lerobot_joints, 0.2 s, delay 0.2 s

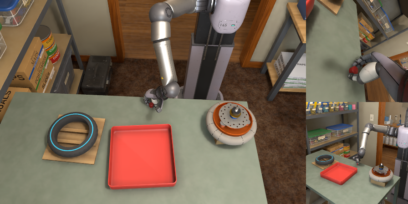R joints 114 37 21 86 -76 -75 157, 452 -350 13, 0 0 -100, -56 -83 0, 21, tips 12 22 104, 19 55 105, 5 56 105, -9 37 46. Torso joints 831. Base. Camera 1129 -301 984, -58 -3 -81, -5 100 0
{"j1.pos": 114.4, "j2.pos": 36.7, "j3.pos": 21.2, "j4.pos": 86.2, "j5.pos": -76.2, "j6.pos": -75.3, "j7.pos": 157.1, "grip.pos": 26, "thumb_x.pos": 12.4, "thumb_y.pos": 21.9, "thumb_z.pos": 104.2, "index_x.pos": 19.1, "index_y.pos": 54.8, "index_z.pos": 104.9, "middle_x.pos": 5.2, "middle_y.pos": 55.6, "middle_z.pos": 105.1, "ring_x.pos": -8.9, "ring_y.pos": 36.5, "ring_z.pos": 46.3, "t1.pos": 830.8, "forward.pos": 0.0, "left.pos": 0.0, "turn_left.pos": 0.0}

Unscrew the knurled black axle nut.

{"j1.pos": 114.3, "j2.pos": 36.6, "j3.pos": 21.3, "j4.pos": 86.1, "j5.pos": -76.1, "j6.pos": -75.3, "j7.pos": 157.1, "grip.pos": 34, "thumb_x.pos": 12.5, "thumb_y.pos": 18.6, "thumb_z.pos": 104.2, "index_x.pos": 19.3, "index_y.pos": 58.6, "index_z.pos": 104.9, "middle_x.pos": 5.2, "middle_y.pos": 59.5, "middle_z.pos": 105.0, "ring_x.pos": -7.9, "ring_y.pos": 33.3, "ring_z.pos": 53.5, "t1.pos": 830.8, "forward.pos": 0.0, "left.pos": 0.0, "turn_left.pos": 0.0}
